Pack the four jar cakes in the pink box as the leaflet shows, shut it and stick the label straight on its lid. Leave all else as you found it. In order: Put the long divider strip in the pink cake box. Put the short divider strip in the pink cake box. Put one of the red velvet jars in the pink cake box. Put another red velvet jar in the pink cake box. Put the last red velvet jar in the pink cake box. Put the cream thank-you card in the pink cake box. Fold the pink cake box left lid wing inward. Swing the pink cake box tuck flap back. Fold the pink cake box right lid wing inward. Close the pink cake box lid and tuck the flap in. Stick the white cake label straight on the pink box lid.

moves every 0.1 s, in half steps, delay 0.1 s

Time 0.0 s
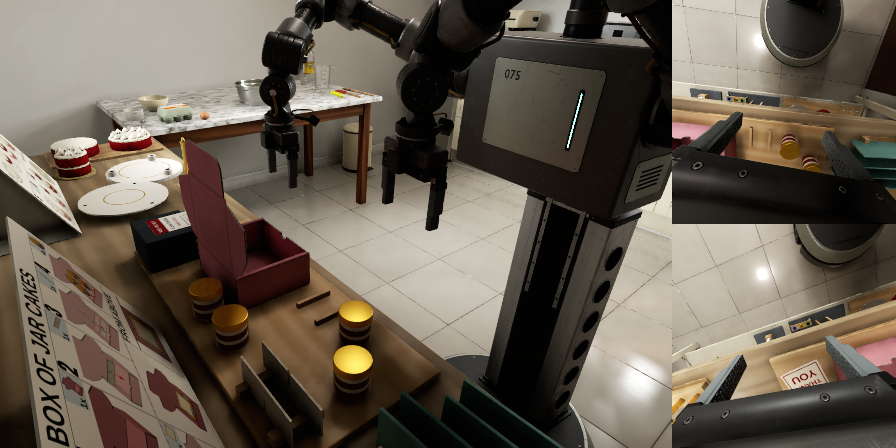C528 R465598503500600500551500414110e490494548 L530582421500600500551500414110e562476379

hold
R500494500 L500494500
R500482500e500484500 L500482500e500482500
R500466500e500466500 L500466500e500466500
R502450499e500452500 L502452499e502452499
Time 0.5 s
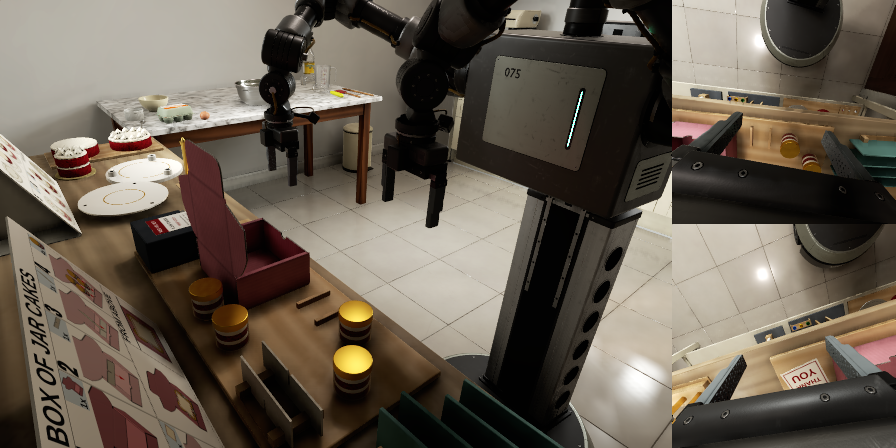C528 R465594503500600500551500414110e490491548 L530578421500600500551500414110e562472379

R502444499e503448501 L502446499e504450498
R502446499e503450501 L502446499e504450498
R500450500e500452500 L500450500e502452499
R500456500e500454500 L500454500e500454500
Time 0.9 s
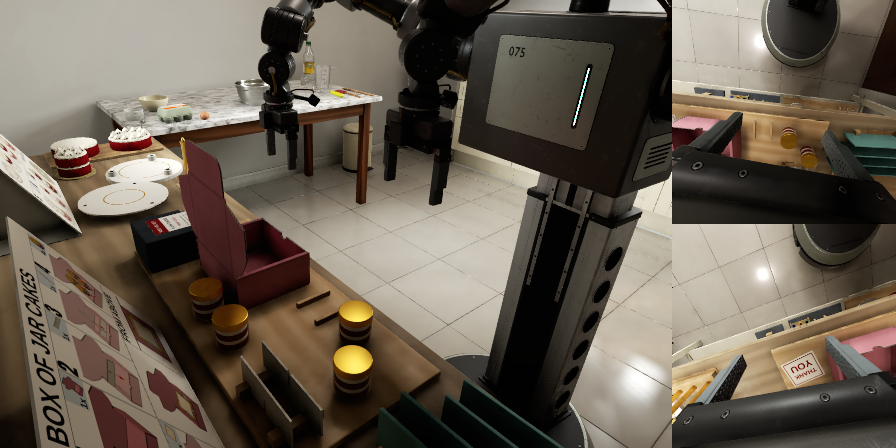C528 R465584502500600500551500414110e491481548 L531568421500600500551500414110e563463379

R500456500e500454500 L500456500e498454501
R500458500e499456498 L500458500e498456501
R500464500e497460499 L500464500e494460501
R500478500e496474497 L500478500e494474501
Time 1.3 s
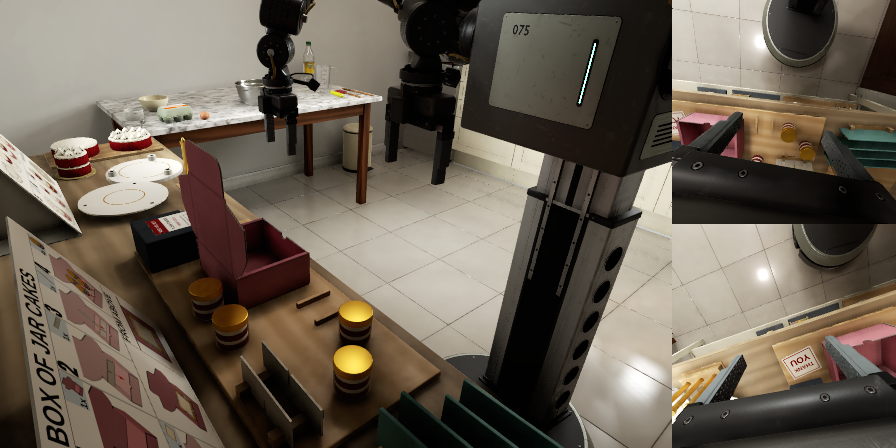C528 R465575502500600500551500414110e490472548 L530559421500600500551500414110e563454379

hold
hold
hold
hold
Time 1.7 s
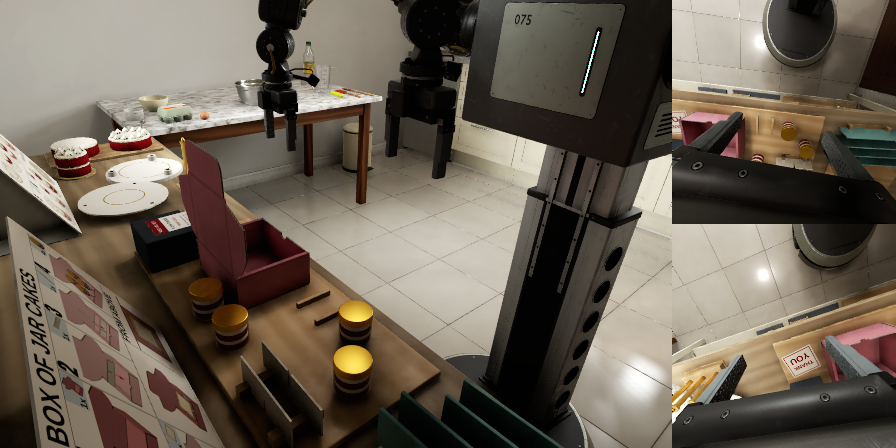C528 R465575503500600500551500414110e490471548 L530559421500600500551500414110e562453379

hold
B500500499
B500500493
B500500482
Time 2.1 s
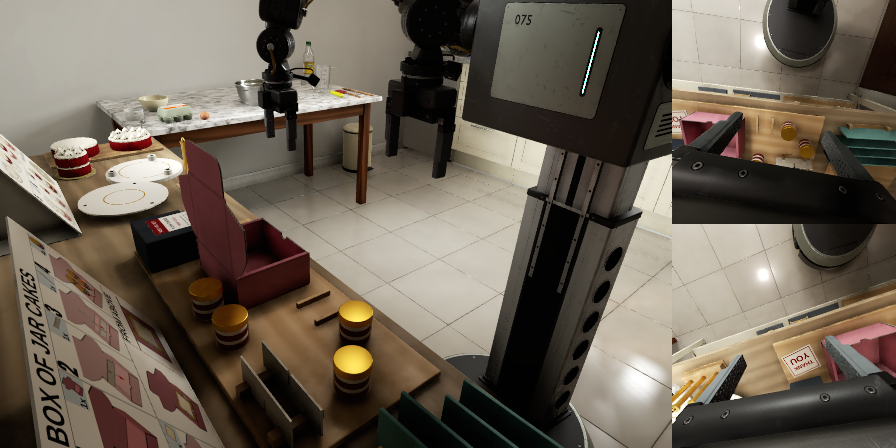C528 R465575503500600500551500414110e491471549 L530558421500600500551500414110e562453379

B500500469
R502500504 B500500458
R503500505 L500500504 B500500448
B500500439
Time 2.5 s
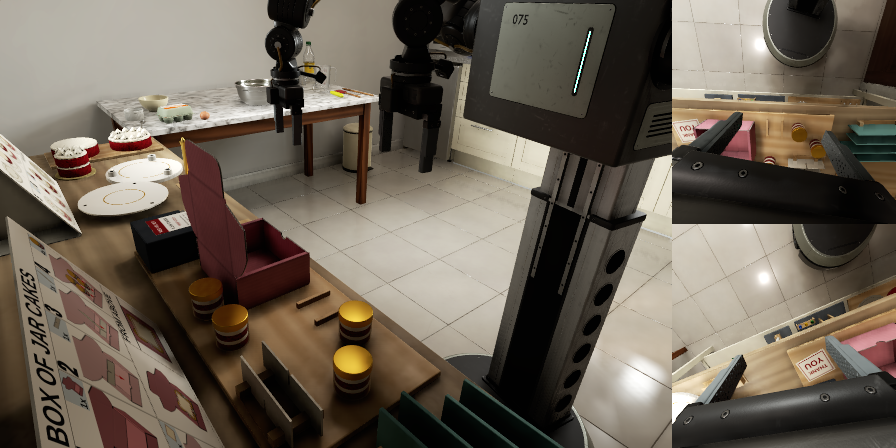C528 R471575520500600500541500409110e501471562 L526558431500600500541500409110e552453386

L501500502 B500500431
R501500502 L501498502 B500500425
B500500422
B500500419
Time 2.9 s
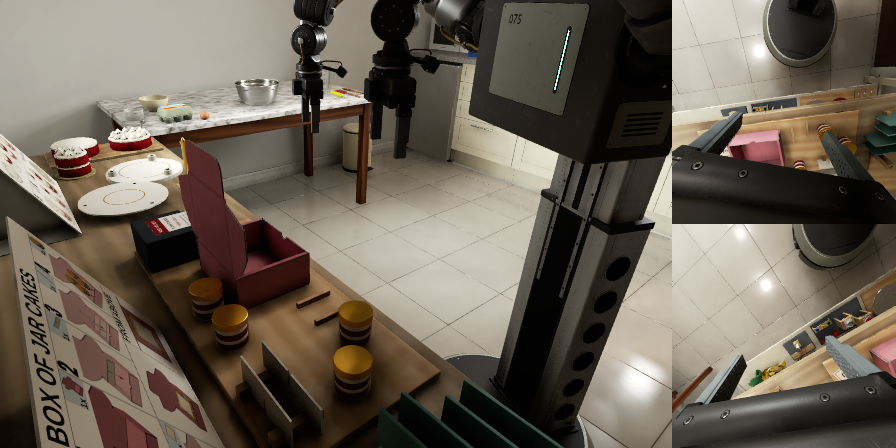C528 R486575550500600500521500402110e524471585 L521558451500600500521500402110e538453401

R503498501 B500500418
B500500417
B500500421
B500500425
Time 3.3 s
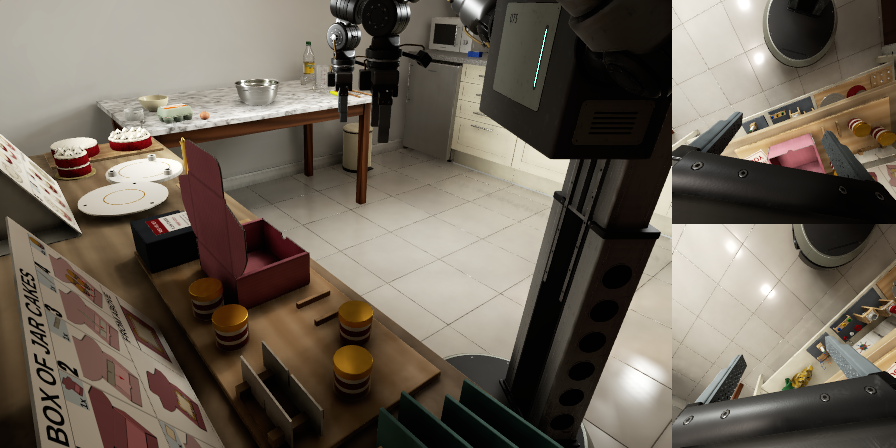C528 R510575578500600500498500400110e555471603 L521558474500600500498500400110e525453422

B500500431
B500500438
B500500446
R498500496 B500500457
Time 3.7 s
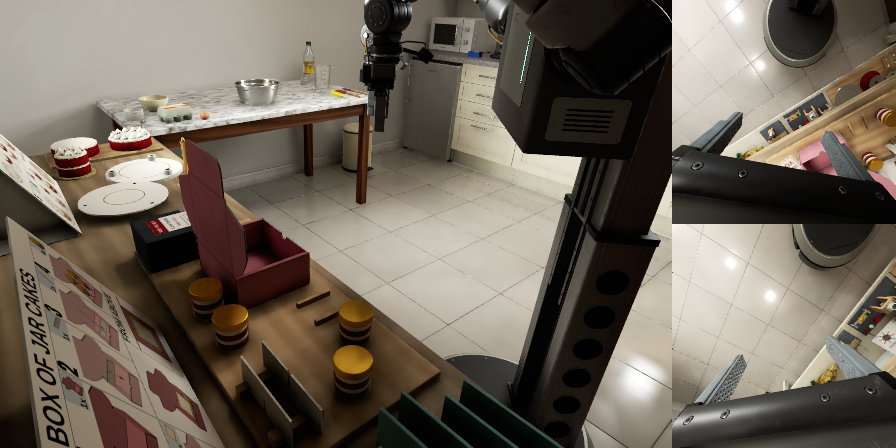C528 R532575596500600500480500402110e581471612 L524558492500600500480500402110e519453439

R496500497 B500500468
L498500496 B500500480
R496498497 B501500491
L497500495 B509500499
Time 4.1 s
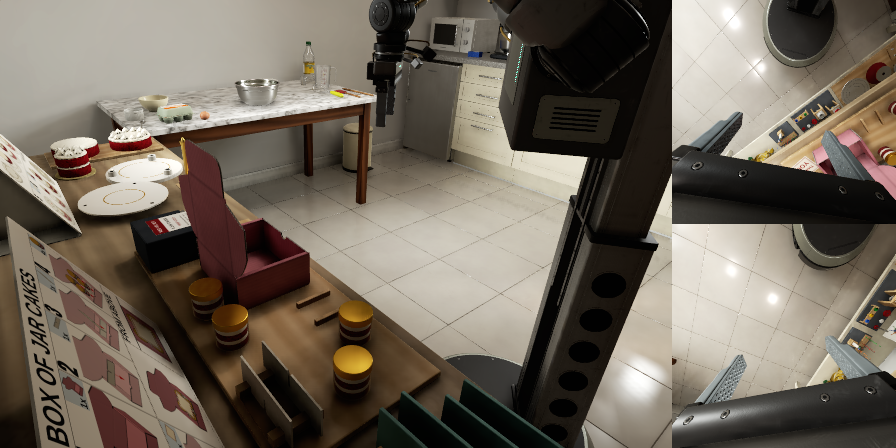C528 R541575601500600500473500404110e591471614 L526558498500600500473500404110e517453446

L498500496 B523500501
B538500501
B550500500
B556500501
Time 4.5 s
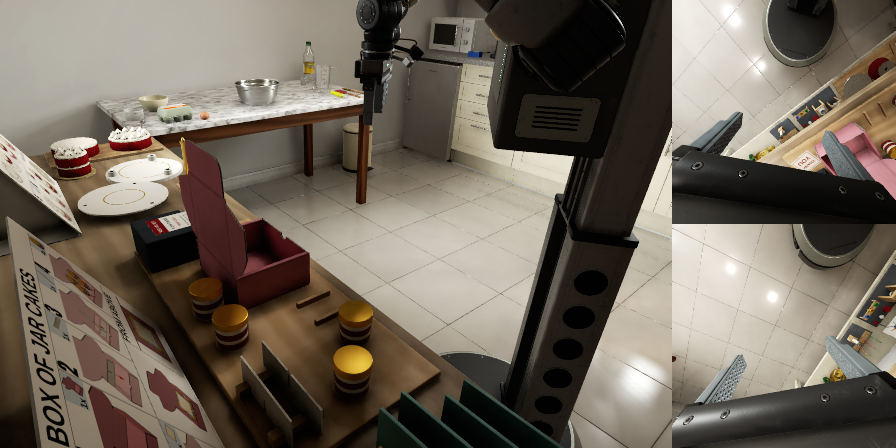C528 R528574604500600500473500404110e577471617 L514558500500600500473500404110e504452449

B556500500
B548500500
B537500500
B520500500
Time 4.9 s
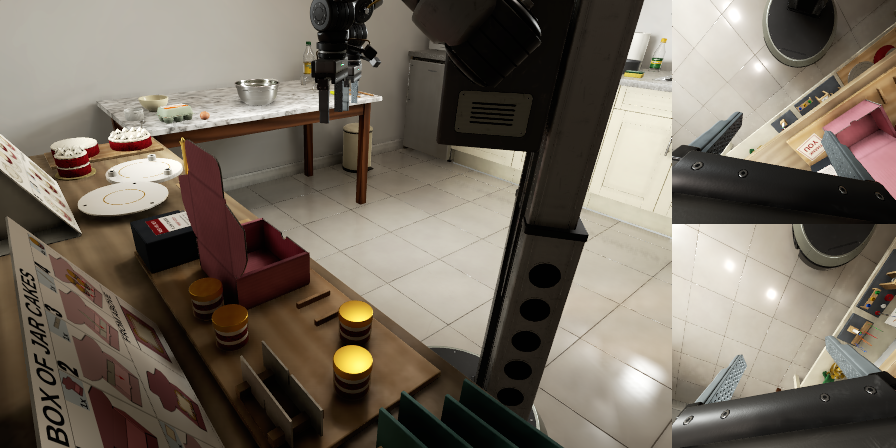C528 R507575610500600500473500404110e558471623 L493559506501600500473500404110e485453454

R507496496 B506500504
B500500514
B499500528
R496498497 L498500496 B500500541
